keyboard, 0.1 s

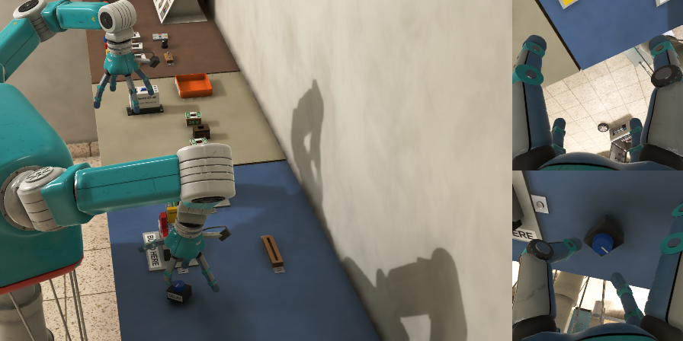R -169 1086 1425, -23 97 10, -43 -1 -90, 50, tips 0 -32 123, 95 0 110, 0 32 123, -96 0 109. L -330 869 1861, 0 100 0, 53 0 -85, 126, tips 0 73 123, 73 0 123, 0 -73 123, -73 0 123. Base. Camera 1162, 0 50 86, 100 0 0

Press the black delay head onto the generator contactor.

R> f4 x1
